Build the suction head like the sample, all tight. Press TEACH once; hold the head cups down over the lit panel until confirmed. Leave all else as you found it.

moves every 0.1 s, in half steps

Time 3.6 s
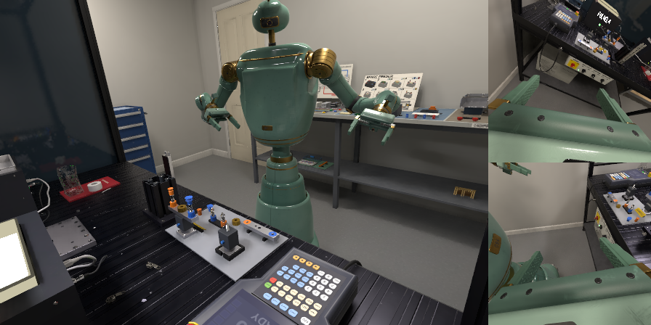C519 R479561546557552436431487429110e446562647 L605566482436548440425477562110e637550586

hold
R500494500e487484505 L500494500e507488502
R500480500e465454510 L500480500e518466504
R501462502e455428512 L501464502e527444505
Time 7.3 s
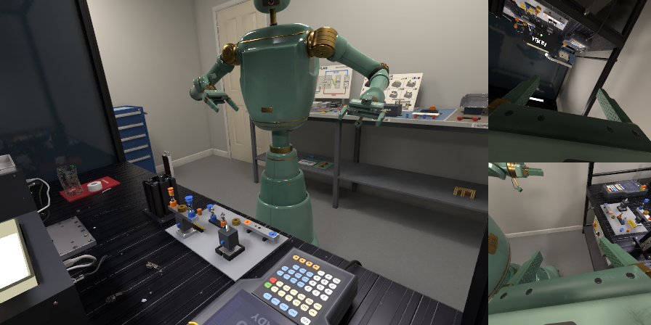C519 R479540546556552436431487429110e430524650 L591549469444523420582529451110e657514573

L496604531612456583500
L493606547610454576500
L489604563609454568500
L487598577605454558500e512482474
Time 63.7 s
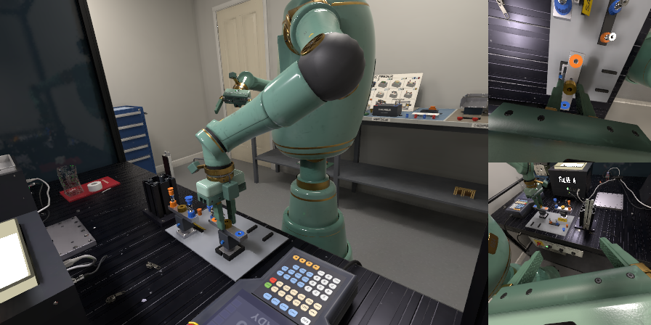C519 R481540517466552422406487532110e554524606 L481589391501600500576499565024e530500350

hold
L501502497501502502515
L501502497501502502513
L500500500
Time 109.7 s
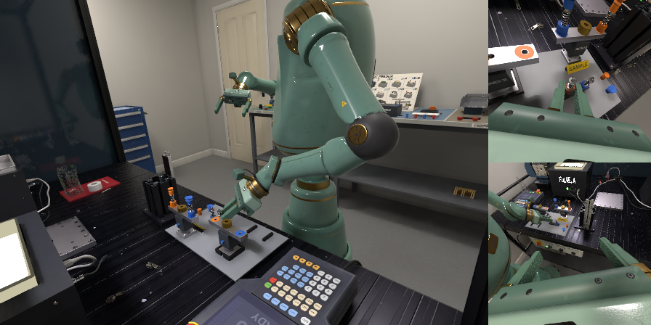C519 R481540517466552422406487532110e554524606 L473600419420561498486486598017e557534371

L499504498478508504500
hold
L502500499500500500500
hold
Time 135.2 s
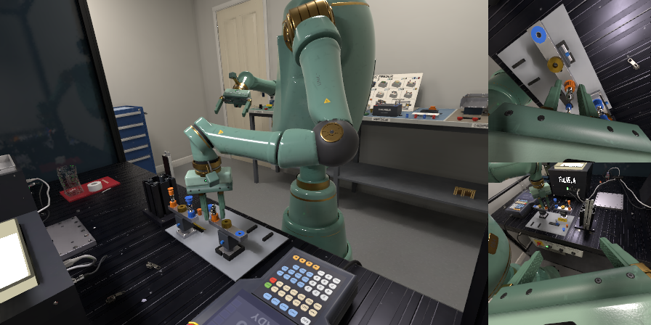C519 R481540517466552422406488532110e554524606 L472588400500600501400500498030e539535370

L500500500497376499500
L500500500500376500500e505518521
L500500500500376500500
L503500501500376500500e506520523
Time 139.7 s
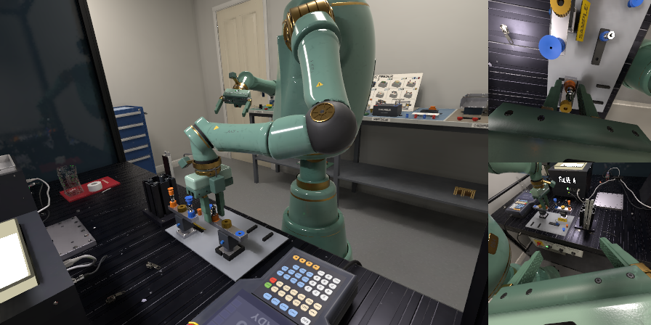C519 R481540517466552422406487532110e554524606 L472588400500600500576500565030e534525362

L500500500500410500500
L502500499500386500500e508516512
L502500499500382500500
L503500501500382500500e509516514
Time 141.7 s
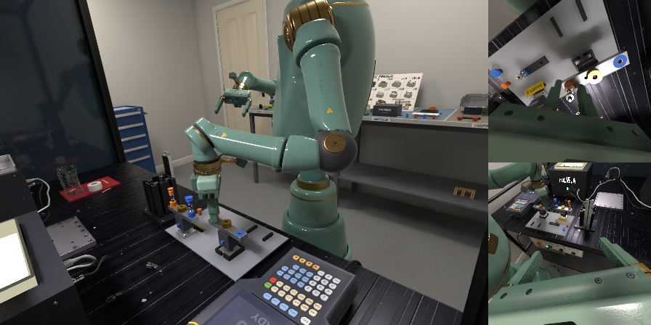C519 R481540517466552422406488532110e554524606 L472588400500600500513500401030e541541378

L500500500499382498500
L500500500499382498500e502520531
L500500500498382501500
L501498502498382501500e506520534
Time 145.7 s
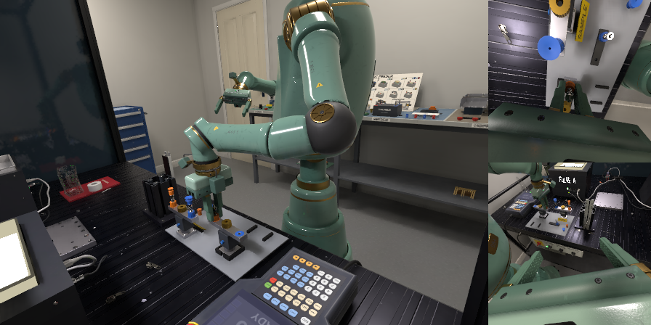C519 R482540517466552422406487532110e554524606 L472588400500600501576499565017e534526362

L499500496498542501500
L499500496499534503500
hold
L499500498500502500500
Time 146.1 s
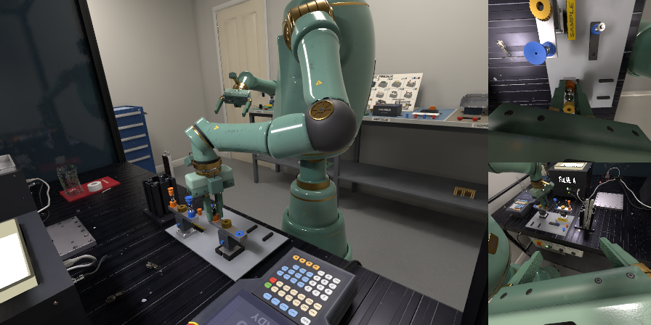C519 R481540517466552422406487532110e554524606 L473588400500600500588500548018e533524361

hold
hold
L499500498498500501515
L499500498498500501513
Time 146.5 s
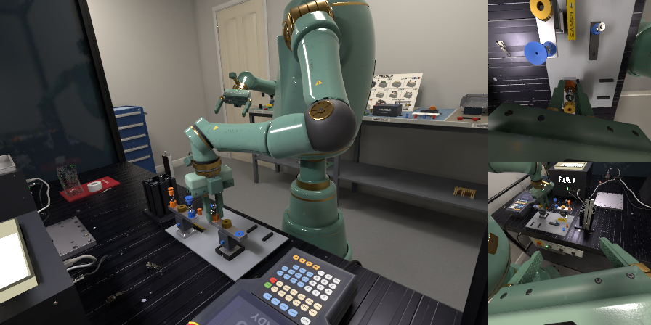C519 R481540517466552422406487532110e554524606 L472588400500600500588500548033e533525361

hold
hold
L500496500
L500488500e502498499
L499478504e497494497
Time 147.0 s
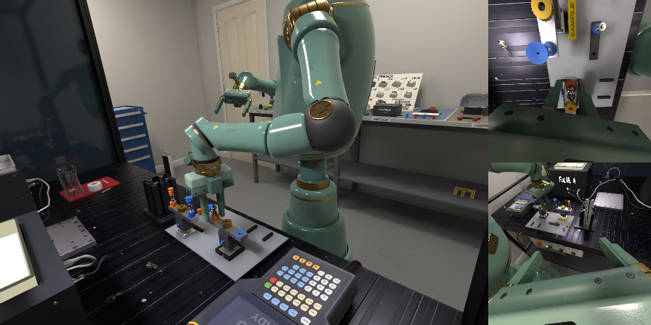C519 R481540517466552422406487532110e554524606 L472588400500600500588500548031e533524361

L494476525e484502503
L488480545500494500500e471514514
L488492551500462500500e473526525
L491502546500428500500e480530528
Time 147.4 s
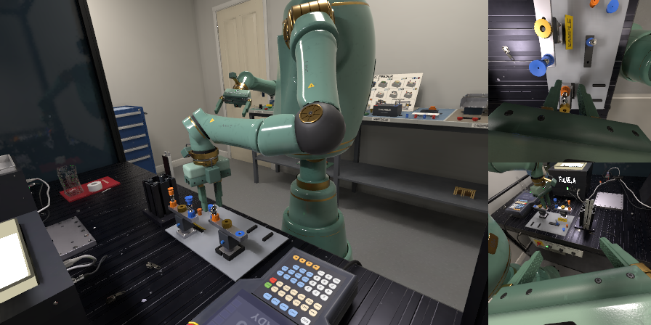C519 R481540517466552422406488532110e554524606 L471584406500600500586500552031e529527364

L493506534500404500500e487528528
L495504527500392500500e492524524
L496506525500388500500e495522523
L495506523500388500500e495522523
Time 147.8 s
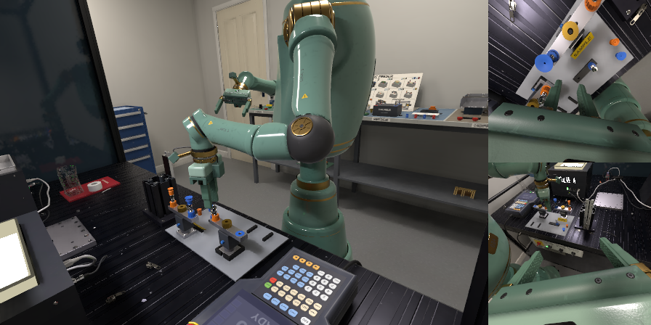C519 R481540517466552422406487532110e554524606 L469585414500600500522500597031e526532369

L495506521500388500500e496522525
L495506523500388500500e497524527
L495506523498388501500e497522527
L495508523498388501500e497522529
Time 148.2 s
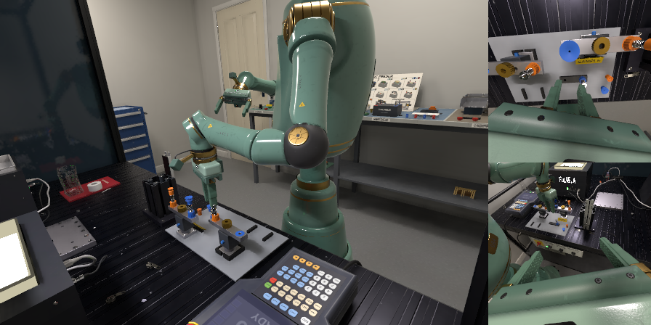C519 R481540517466552422406488532110e554524606 L468586418500600500445500584031e526537375

L495508523498388501500e498522530
L495510523500390500500e501524532
L495510523500390500500e501524532
L497510520500388500500e504524535
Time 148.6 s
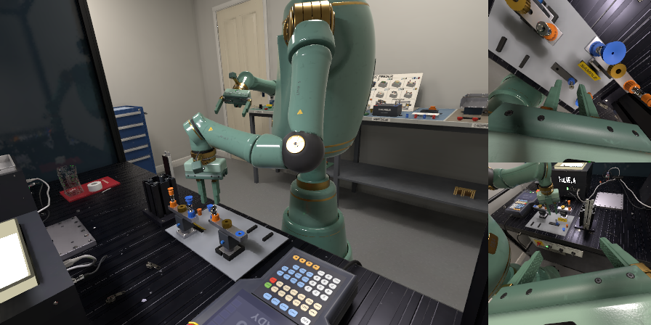C519 R481540517466552422406488532110e554524606 L467588423500600500402500519031e526542381

L496510518498388501500e504524537
L496512518498388501500e508524540
L498514518500392500500e508524542
L499516515500398500500e513522542
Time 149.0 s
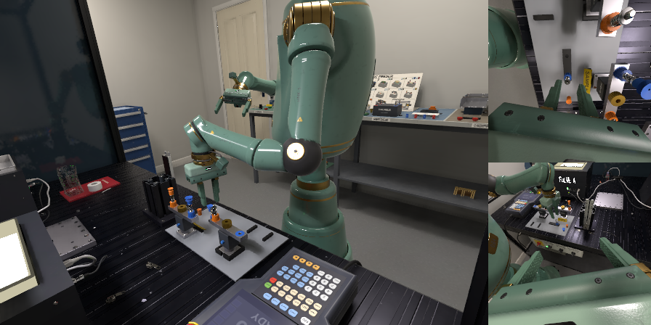C519 R481540517466552422406487532110e554524606 L466591427500600500418500443031e527547389

L499516509498420501500e512518534
L499514503498446501500e509512525
L500508500500474500500
hold
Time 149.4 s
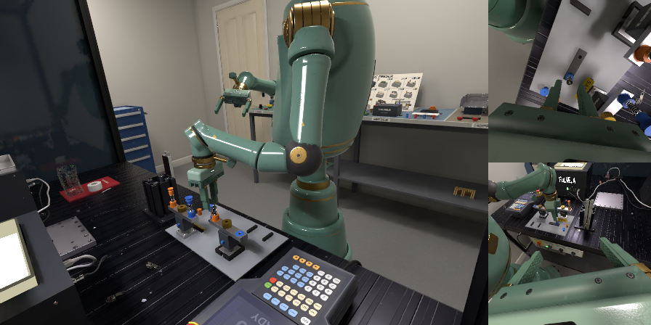C519 R481540517466552422406488532110e554524606 L466594428500600500449500414031e529549395

L502500499500500500500
L500500500500500500500
L500502500
L502512499
L504526499
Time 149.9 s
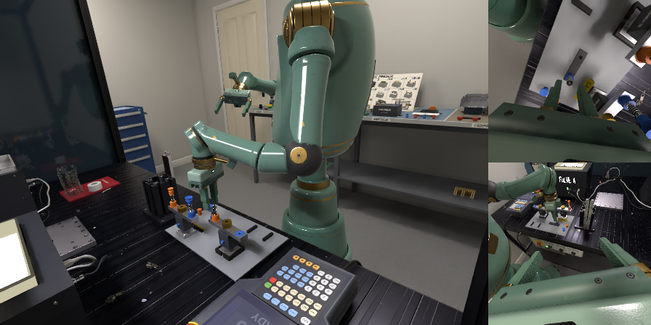C519 R481540517466552422406488532110e554524606 L466595428500600500450500414031e529549395

L504538499
L504542499
L502538499
L500530500
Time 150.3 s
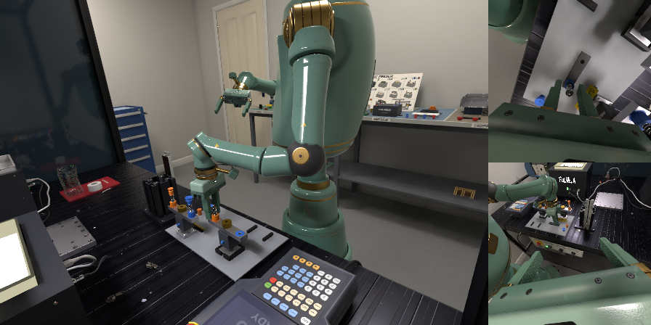C519 R481540517466552422406488532110e554524606 L466602428500600500450500414031e531550395

L500518500
hold
hold
L500498500500500500469
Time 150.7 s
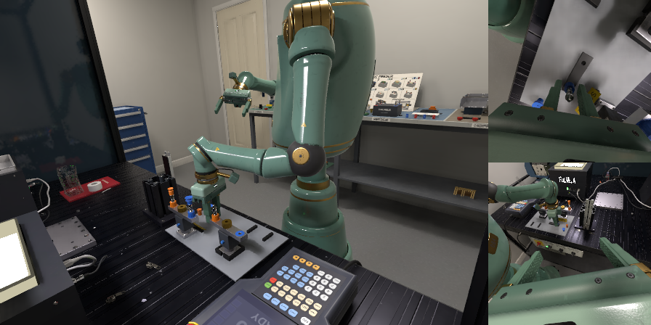C519 R481540517466552422406487532110e554524606 L466606428500600500450500414031e531550395

hold
hold
hold
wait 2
L502488499
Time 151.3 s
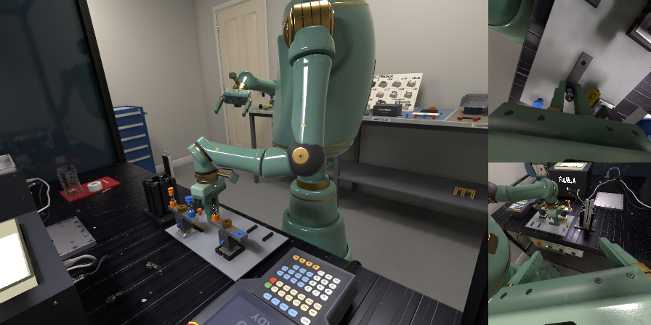C519 R481540517466552422406488532110e554524606 L466605428500600500450500414017e531550395

L502476499500496500500
L504460492500476500500
L509446484500450500500
L518432466500422500500e527508512
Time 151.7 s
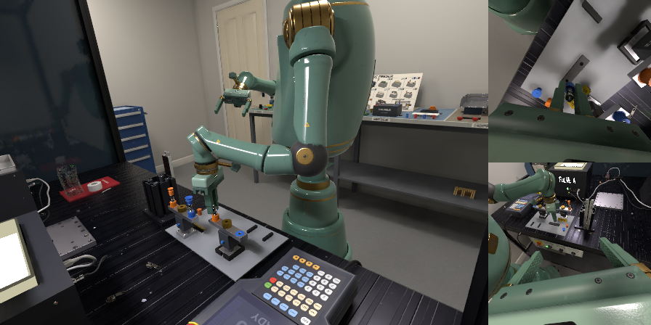C519 R481540517466552422406488532110e554524606 L468596425500600501472500404017e533550395

L526422448499404498500e530504502
L531420432497394499500e519474440
L534426422497390499500e510436378
L539440414499390498500e521424374
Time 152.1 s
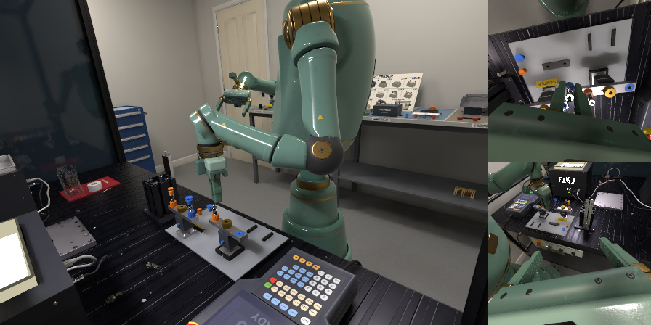C519 R481540518466552422406487532110e554524606 L473582413499600499537500407017e537545384

L544452410501390497500e544434408
L548470407501390497500e565452445
L548488402499390498500e577470473
L545516406497392499500e578492504
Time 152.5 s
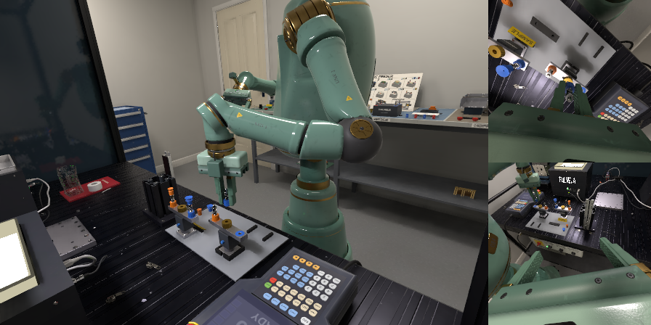C519 R482540517466552422406488532110e555524606 L483575392500600501595500469017e550535371

L541538418497398499500e569508527
L531546442497420499500e549518536
L518542468498446501500e527520535
L508526487498472501500e512514521
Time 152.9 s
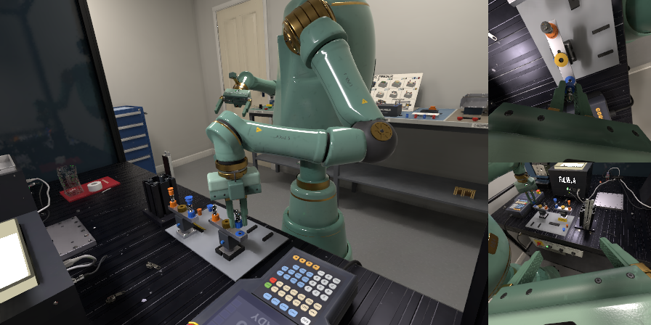C519 R481540517466552422406488532110e554524606 L488584381500600500598500520017e560537377

Le503506509
hold
hold
L499506503
L498510507
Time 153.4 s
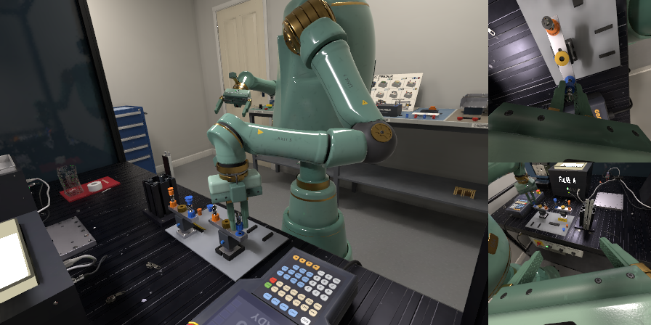C519 R481540517466552422406487532110e554524606 L489585381500600500598500521017e560538379

L498512505
L499510503
L500508500
L500506500500508500500
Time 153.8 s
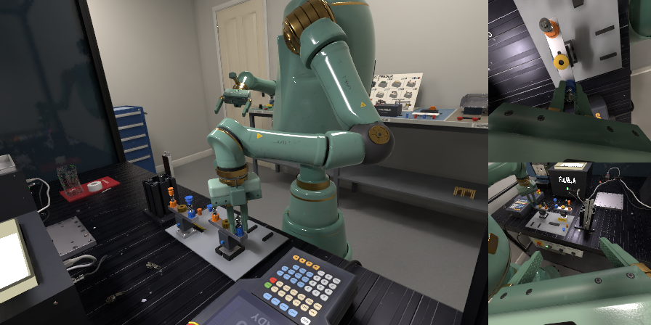C519 R481540517466552422406487532110e554524606 L488587382500600500598500521017e560539380

L500504500500550500500
L502502499500596500500e502484480
L499500498500620500500
L499500498500624500500e498480475
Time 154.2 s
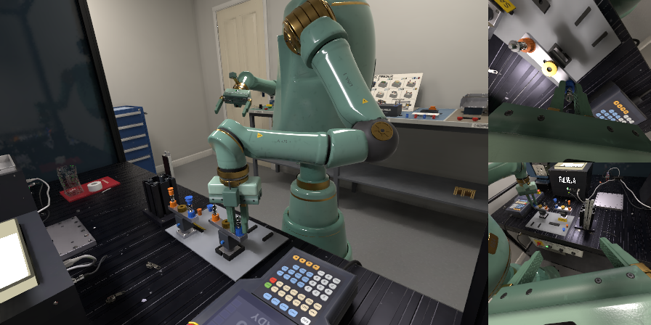C519 R482540517466552422406487532110e554524606 L489588382500600500594500466017e561537376

L499500498500624500500
L499500498500624500500e496482478
L499500498500624500500
L499500498500624500500e497482480
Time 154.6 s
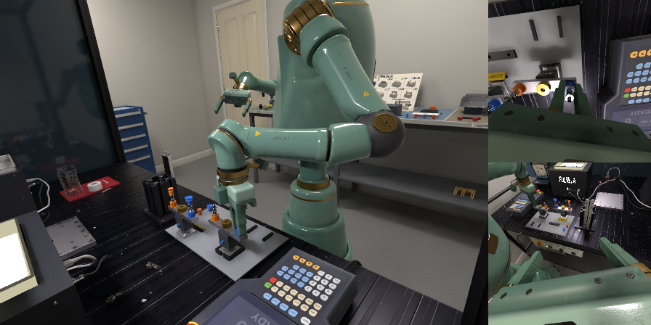C519 R482540517466552422406488532110e554524606 L489588382500600500542500409017e560532371

L499500498500624500500
L497500499500624500500
L497500499500624500500e495480480
L498500501500624500500
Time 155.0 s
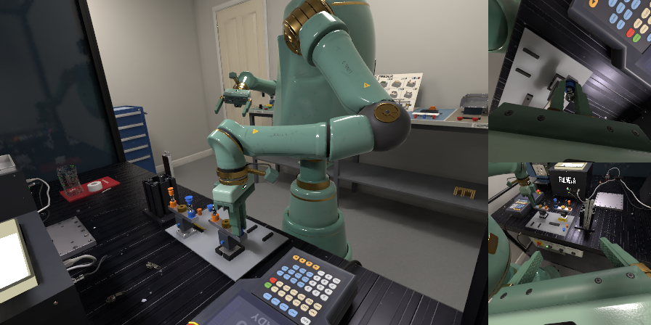C519 R482540517466552422406487532110e554524606 L489588382500600500446500416017e559528366

L498500501500624500500e495484485
L498500501500624500500
L498500501500624500500e494482483
L498500501500624500500
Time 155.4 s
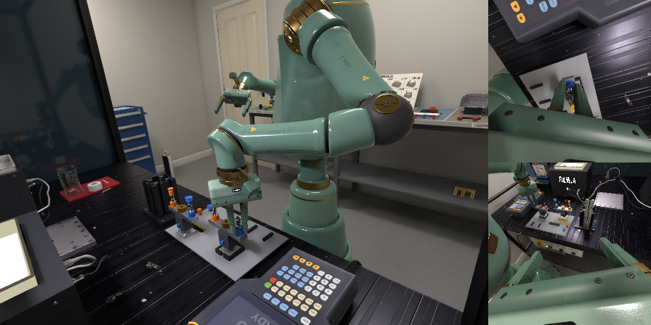C519 R482540517466552422406487532110e554524606 L488588382500600500401500489017e558524363

L497500499500624500500e492480484
L498500501502624499500
L500500500502624499500e491482486
L500500500500624500500
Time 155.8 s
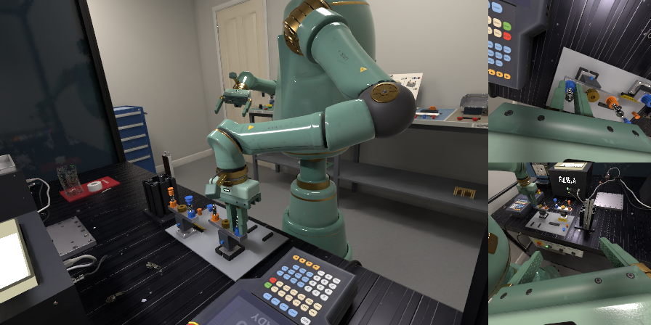C519 R482540517466552422406487532110e555524606 L488588382500600500429500571017e556519359

L500500500500624500500e491482486
L500500500500616500515
L499500498500574500513
L499500498500530500500
